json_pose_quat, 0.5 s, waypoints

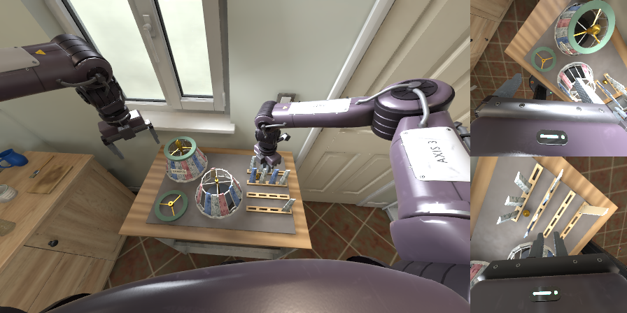R 510 -189 229, -3 -11 -99, -89 -45 8, 20. L 533 282 400, 0 0 -100, 49 -87 0, 110. Base. Camera 133 -8 806, 62 -7 -78, -11 -99 0
{"right": {"position": [0.510, -0.189, 0.229], "rotation": [0.056, 0.853, -0.519, 0.019], "gripper": 0.020}, "left": {"position": [0.533, 0.282, 0.400], "rotation": [0.000, 0.967, 0.253, -0.001], "gripper": 0.110}, "base": [0.000, 0.000, 0.000]}

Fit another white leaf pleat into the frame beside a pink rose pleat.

{"right": {"position": [0.525, -0.294, 0.199], "rotation": [0.004, 0.660, -0.752, 0.000]}, "left": {"position": [0.533, 0.281, 0.400]}}
